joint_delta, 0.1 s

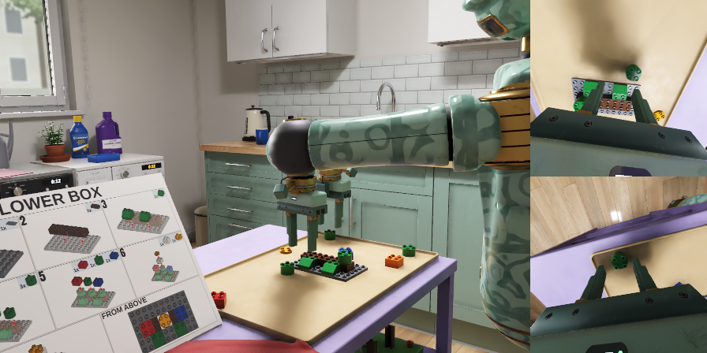R joints 87 34 -84 73 -132 102 106, 595 -229 54, 1 1 -100, -99 14 -1, 47. L joints 95 16 -95 83 117 -101 -5, 526 48 75, -1 1 -100, 97 -24 -1, 48. Torso joints 273. Base. Camera -2 983 401, 55 -82 -16, -83 -55 -3

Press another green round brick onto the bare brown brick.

L474498516427476502399500 B500500500
